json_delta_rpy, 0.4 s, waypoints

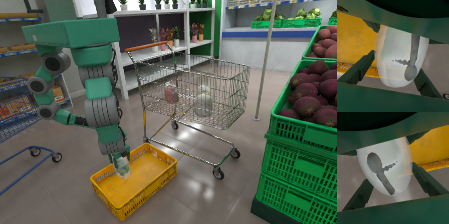R 132 16 353, -1 14 -99, 100 0 -1, 89. L 134 81 355, -9 -15 -99, -100 1 9, 88. Base. Camera -318 -937 1220, 62 64 -45, 69 -72 -7

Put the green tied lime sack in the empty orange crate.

{"right": {"position": {"x": -27.9, "y": -0.3, "z": -137.4}, "rotation": {"roll": 1.7, "pitch": -0.5, "yaw": -0.7}, "grip": 0.76}, "left": {"position": {"x": -28.0, "y": -14.7, "z": -140.5}, "rotation": {"roll": -1.3, "pitch": 0.1, "yaw": -0.1}, "grip": 0.75}}
